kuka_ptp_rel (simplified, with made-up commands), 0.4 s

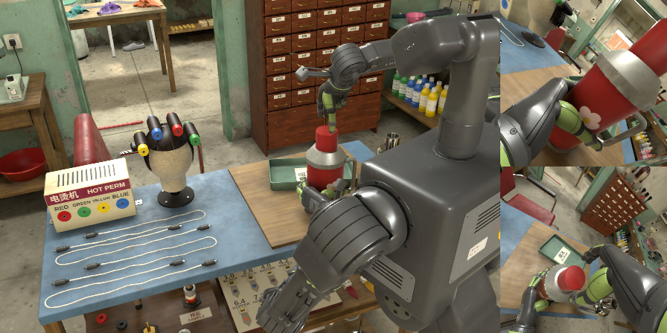R joints 113 36 -95 114 -105 101 -77, 469 -151 313, -1 0 -100, 86 -50 -1, 78, tips 15 0 124, 24 93 125, 6 93 125, -10 40 66, -21 39 60. L joints 24 7 -68 95 -45 -48 153, 472 -151 100, 46 -86 -21, -88 -47 -1, 96, tips 16 21 119, 21 -111 122, 4 -102 125, -12 -102 121, -28 -99 105. Torso joints 437. Base. Camera -324 632 859, 71 -47 -53, -58 -81 -5

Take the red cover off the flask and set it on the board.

R: GRIP(78.6)
L: PTP_REL {A1 -0.12, A2 -0.02, A3 0.10, A4 0.02, A5 -0.04, A6 0.17, A7 0.30}
L: GRIP(93.3)
L: SET_thumb({thumb_x -0.7, thumb_y 1.4, thumb_z -0.9})
L: SET_middle({middle_x 0.2, middle_y 1.1, middle_z -0.2})
L: SET_ring({ring_x 0.0, ring_y 1.3, ring_z 0.9})
